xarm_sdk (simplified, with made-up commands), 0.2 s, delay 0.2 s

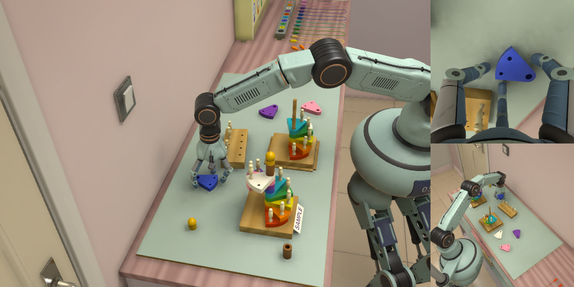R -203 -652 30, 0 0 -100, -75 -67 0, 66, tips 0 -32 147, 54 31 147, -24 14 147. Base. Camera 797 -948 978, -75 23 -62, 35 94 -7
arm.set_servo_cartesian([-203.4, -651.8, 30.3, -180.0, -0.2, -48.2])
arm.set_gripper_position(394)
arm.move_thumb(0.0, -31.7, 146.5)
arm.move_index(54.4, 31.3, 147.0)
arm.move_middle(-24.5, 14.2, 147.0)
base.move(0.0, 0.0, 0.0)

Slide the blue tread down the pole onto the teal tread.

arm.set_servo_cartesian([-203.5, -651.8, 26.3, -180.0, -0.2, -48.2])
arm.set_gripper_position(381)
arm.move_thumb(0.0, -29.2, 146.5)
arm.move_index(53.1, 30.4, 147.0)
arm.move_middle(-21.9, 12.7, 147.0)
